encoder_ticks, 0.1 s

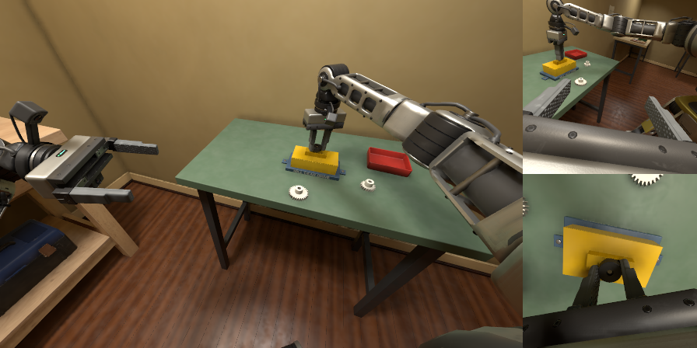R joints 81 37 -68 49 -107 98 -160, 583 -352 88, 0 0 -100, 17 98 0, 31. L joints 41 36 -22 92 -54 86 -64, 429 110 214, -21 -97 -15, -97 22 -5, 110. Torso joints 342. Camera 121 -24 424, 73 -21 -65, -28 -96 0
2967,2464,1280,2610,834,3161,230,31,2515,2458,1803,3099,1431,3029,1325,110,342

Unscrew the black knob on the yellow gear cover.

2967,2464,1280,2610,834,3161,230,44,2515,2458,1803,3099,1431,3029,1325,110,342
